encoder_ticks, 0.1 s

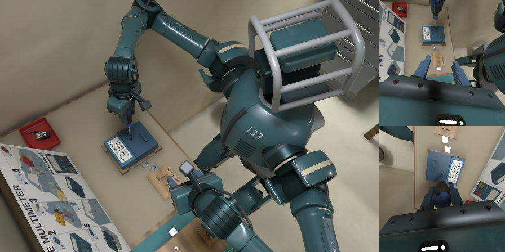R joints 114 48 -94 110 -69 98 -68, 406 -188 211, 0 1 -100, 76 65 0, 33. L joints 117 61 -88 121 -45 64 -28, 346 92 296, 1 -71 -71, -100 -1 0, 52. Torso joints 356. Base. Camera 496 311 970, -29 -44 -85, -91 41 10
3347,2591,982,3294,1258,3157,1276,33,3380,2737,1046,3421,1537,2777,1729,52,356,0,0,2048

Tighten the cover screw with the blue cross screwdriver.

3376,2588,935,3294,1271,3125,1607,0,3379,2736,1046,3420,1536,2777,1728,52,356,0,0,2048
